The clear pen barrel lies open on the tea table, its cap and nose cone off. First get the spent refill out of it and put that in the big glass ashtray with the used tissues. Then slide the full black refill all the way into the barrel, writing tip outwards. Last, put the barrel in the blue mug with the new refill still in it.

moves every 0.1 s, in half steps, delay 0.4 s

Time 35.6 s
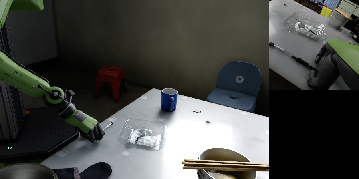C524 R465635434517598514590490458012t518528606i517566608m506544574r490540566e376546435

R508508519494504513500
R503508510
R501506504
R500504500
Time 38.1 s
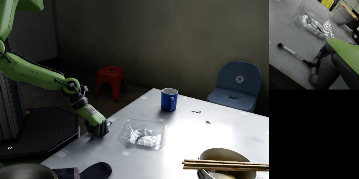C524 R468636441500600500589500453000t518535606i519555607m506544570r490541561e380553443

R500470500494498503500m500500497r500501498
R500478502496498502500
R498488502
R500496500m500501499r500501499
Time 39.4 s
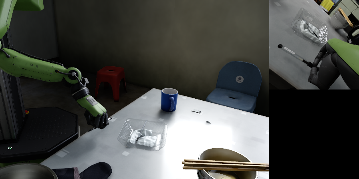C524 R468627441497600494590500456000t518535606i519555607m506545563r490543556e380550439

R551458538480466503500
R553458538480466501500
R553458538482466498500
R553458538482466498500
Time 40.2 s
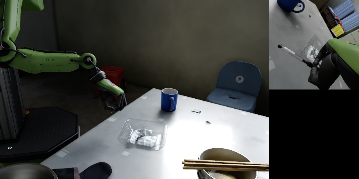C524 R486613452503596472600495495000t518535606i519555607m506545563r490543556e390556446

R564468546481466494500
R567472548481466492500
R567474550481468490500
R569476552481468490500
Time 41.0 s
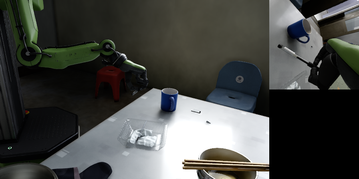C524 R512597469528583452590494543000t518535606i519555607m506545563r490543556e406562462

R565478550476472485500
R563478549476474485500
R561478549474474485500
R558478547474476485500
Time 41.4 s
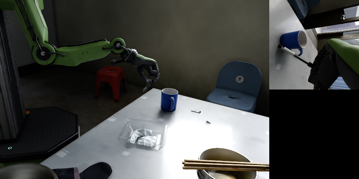C524 R527592480545573448578496563000t518535606i519555607m506545563r490543556e416562473

R552482544476480485500
R545484537480484486500
R532488526485488490500
R518492516491492493500
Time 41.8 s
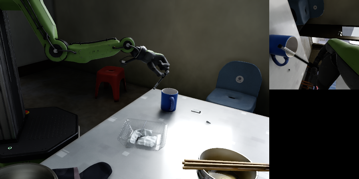C524 R541587490562557447564501577000t518535606i519555607m506545563r490543556e425560483

R507498509496496497500
hold
hold
R500500500
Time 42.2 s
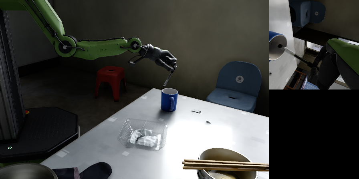C524 R551583497574543448555508583000t518535606i519555607m506545563r490543556e432557489

R500502500
R500510500
R500520500
R500540500
R502556500502500500500
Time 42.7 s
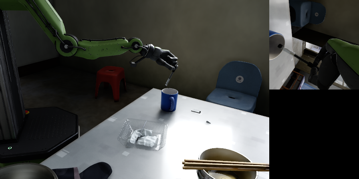C524 R552582498575541448553508584000t518535606i519555607m506545563r490543556e432557490

R500568500502500498500
R500570500503498494500
R500568502503498492500
R500558502503500492500
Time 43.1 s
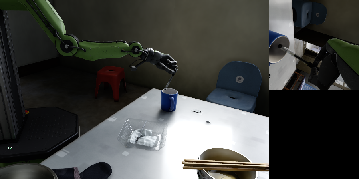C524 R552589498575541449553508584000t518535606i519555607m506545563r490543556e433557490

R498542502503500494500
R496530501503500494500
R498518502501500494500
R498510502
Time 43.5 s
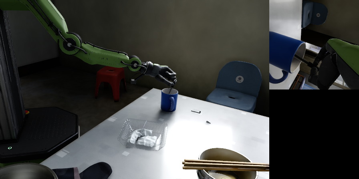C524 R552603498577539450553504585000t518535606i519555607m506545563r490543556e435555492

hold
R500500500
hold
hold
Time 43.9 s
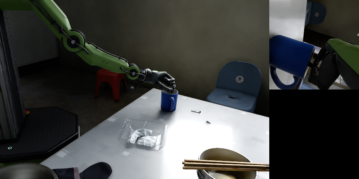C524 R552608498579536451553500585000t518535606i519555607m506545563r490543556e439552493

Rt500504499i501495498
Rt500501499i500498499
Rt500499500i500501500
Rt500498500i500502500
Rt500496500i500504500
Rt500495500i499505500
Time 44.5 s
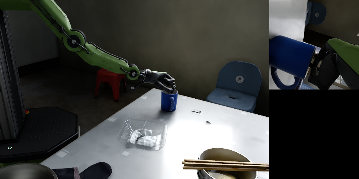C524 R552609498579536451553500585000t518535606i519555608m506545563r490543556e439552493

Rt500493501i499509500m500499505r500498504
Rt500496501i499508500m500498507r500497506
Rm500498508r500498508
Rm500500506
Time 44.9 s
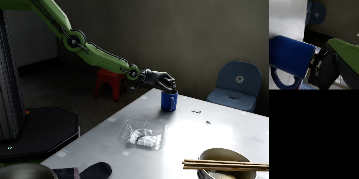C524 R552608498579536451553500585004t518533606i519557608m506545563r490543556e439552493

Rm500501504r500500504
R498496502500500502500
R495490505499500506500r500500502
R485480510498500512500m500500501
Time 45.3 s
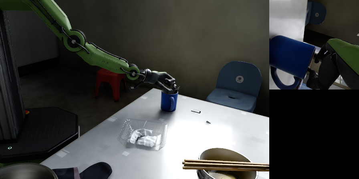C524 R552608498579536451553500585013t518527607i517567608m506543570r490540561e439552493

R476470515498500516500
R467458522498500518500
R459450527499498520500
R449442531500498518500
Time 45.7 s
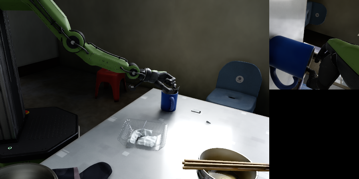C524 R552608499579537451553502585014t518527607i517567608m506544573r490540565e438553493

R448438533502498516500
R455450528503498512500
R470464518503500508500
R487482508
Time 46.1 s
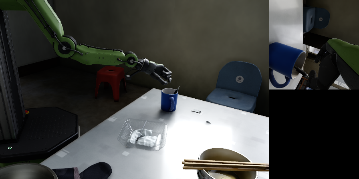C524 R545600503573547451551510585014t518527607i517567608m506544574r490540566e428559493

R496494502500500502500
hold
hold
hold
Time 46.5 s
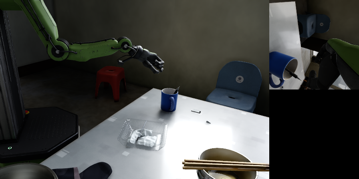C524 R535590509569554452549513586014t518527607i517567608m506544574r490540566e421563494

hold
hold
hold
hold
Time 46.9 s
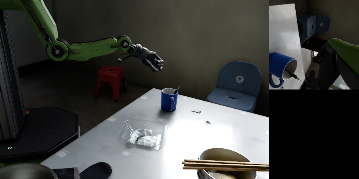C524 R535589509569555453549513586014t518527607i517567608m506544574r490540566e421563494

hold
hold
hold
hold
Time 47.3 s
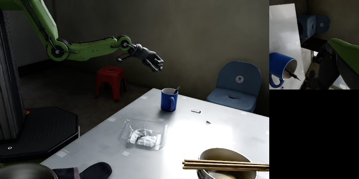C524 R535589509569555453549513586014t518527607i517567608m506544574r490540566e421563494

done
